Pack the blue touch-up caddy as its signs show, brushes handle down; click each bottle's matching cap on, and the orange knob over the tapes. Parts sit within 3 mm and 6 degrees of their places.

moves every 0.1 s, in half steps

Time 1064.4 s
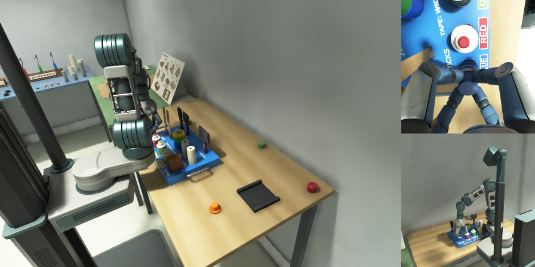C532 R428640498500600508407497538024t500478654i522500655m500521655r479500655e434536433

R501498498
R501492498
R500486500
R502484501
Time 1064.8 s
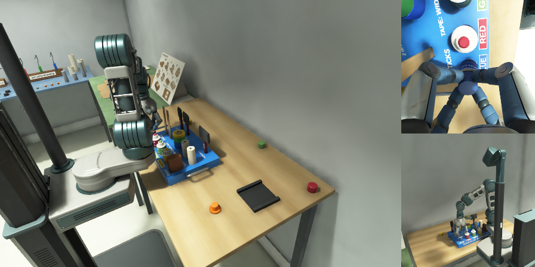C532 R428639497499600507407497538025t500478654i522500655m500521655r479500655e434536432

hold
hold
R500500500500500500500
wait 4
R501500498
hold
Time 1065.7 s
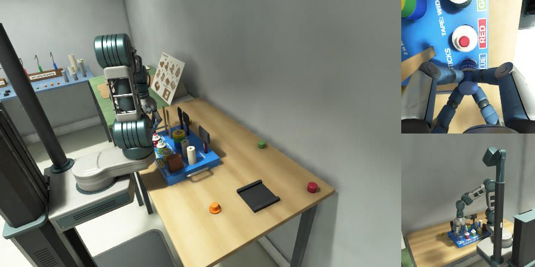C532 R428638497499600507407497538025t500478654i522500655m500521655r479500655e434535431

hold
hold
R500508500t500527484i460500469m500459468r540500469
R500514500t500520489i469500480m500469479r531500480
R500510500t500507497i489500495m500488495r511500495
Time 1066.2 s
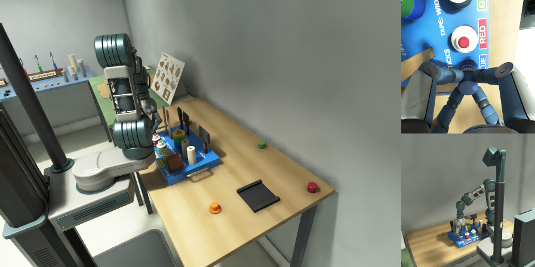C532 R428639497499600507407497538025t500477654i522500655m500521655r478500655e434535432

R501504498t500499500i501500500m500501500r499500500
Rt500498500i502500500m500502500r498500500
hold
hold
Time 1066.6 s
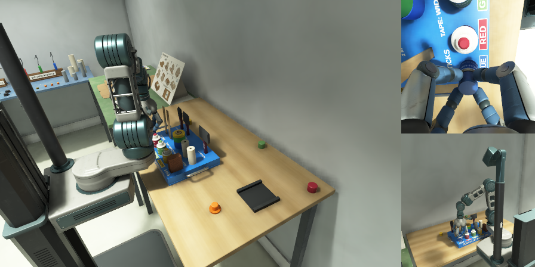C532 R428640497499600507407497538031t500475655i525500655m500524656r475500656e434535432

R500494500t500499500i501500500m500500499r499500500
R500468500
R502438501
R506412501500502500500t500501500
